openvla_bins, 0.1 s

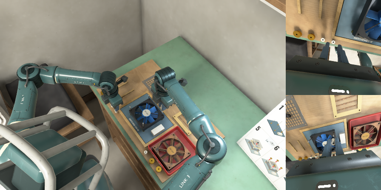R 85 47 1046, 2 55 84, 56 68 -46, 13. L -133 52 1140, 3 53 85, 57 69 -45, 26. Base. Camera 1854, -3 -54 -84

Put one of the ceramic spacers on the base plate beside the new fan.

128 130 132 128 128 128 1 128 128 128 128 128 128 60 128 128 128
